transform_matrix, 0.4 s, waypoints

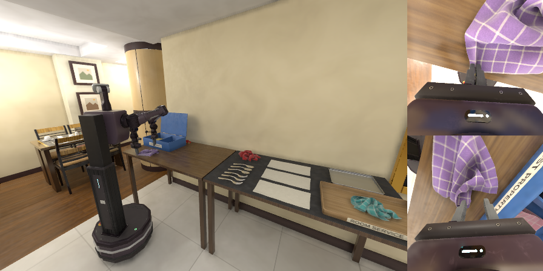R 495 -146 101, -2 5 -100, 97 25 0, 40. L 382 16 20, 5 -1 -100, -18 -98 0, 3. Base. Camera -1066 -1059 656, 94 20 -26, 20 -98 -3
right matrix: -0.249 0.968 -0.015 0.495 0.967 0.250 0.053 -0.146 0.055 -0.002 -0.998 0.101; gripper: 0.040
left matrix: 0.983 -0.175 0.046 0.382 -0.175 -0.985 -0.009 0.016 0.047 0.001 -0.999 0.020; gripper: 0.003
base: 0.000 0.000 0.000

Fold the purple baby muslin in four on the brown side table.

right matrix: -0.373 0.928 -0.025 0.497 0.926 0.374 0.051 -0.133 0.057 -0.004 -0.998 0.091
left matrix: 0.969 -0.243 0.048 0.353 -0.242 -0.970 -0.014 0.048 0.050 0.001 -0.999 0.028; gripper: 0.005
